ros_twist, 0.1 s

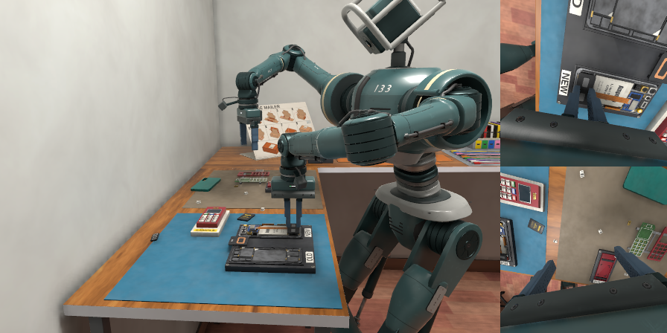R 362 -324 199, 1 0 -100, 0 -100 0, 110. L 360 28 44, 0 0 -100, 90 -43 0, 15. Base. Camera 756 898 429, -30 -92 -23, -95 32 -4

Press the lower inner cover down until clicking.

right_twist: {linear: {x: 0.000, y: 0.000, z: 0.000}, angular: {x: 0.00, y: 0.00, z: 0.00}}
right_gripper: {position: 0.110}
left_twist: {linear: {x: 0.000, y: 0.000, z: 0.000}, angular: {x: 0.00, y: 0.00, z: 0.00}}
left_gripper: {position: 0.013}
cmd_vel: {linear: {x: 0.000, y: 0.000}, angular: {z: 0.00}}
